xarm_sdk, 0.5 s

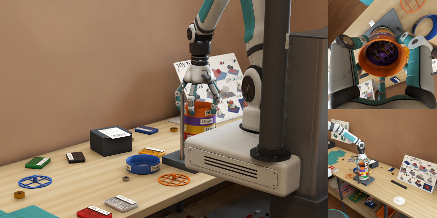R 472 -237 194, 0 0 -100, 100 -2 0, 107, tips 0 -61 146, 58 -19 147, 36 50 147, -36 50 147, -58 -19 147. Base. Camera -637 1180 646, 65 -72 -25, -74 -67 0
arm.set_servo_cartesian([472.1, -237.0, 194.1, -180.0, 0.1, 89.1])
arm.set_gripper_position(574)
arm.move_thumb(0.0, -61.4, 146.5)
arm.move_index(58.1, -18.8, 146.8)
arm.move_middle(35.9, 49.5, 146.8)
arm.move_ring(-36.3, 49.7, 146.8)
arm.move_little(-58.5, -19.4, 146.5)
base.move(0.0, 0.0, 0.0)

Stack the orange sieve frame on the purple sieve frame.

arm.set_servo_cartesian([472.1, -237.0, 194.4, -180.0, 0.1, 89.1])
arm.set_gripper_position(649)
arm.move_thumb(0.0, -69.5, 146.5)
arm.move_index(66.3, -21.3, 146.8)
arm.move_middle(41.1, 56.5, 146.8)
arm.move_ring(-41.5, 56.6, 146.7)
arm.move_little(-67.3, -21.9, 146.5)
base.move(0.0, -0.1, 0.0)
